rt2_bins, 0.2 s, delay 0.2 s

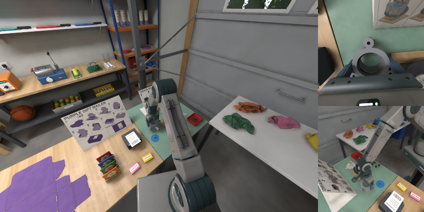R 606 79 62, 0 0 -100, 47 -88 0, 95. Base. Camera 6 135 822, 72 -13 -68, -18 -98 0

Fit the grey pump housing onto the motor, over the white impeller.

0 129 120 162 128 128 128 57 128 128 128
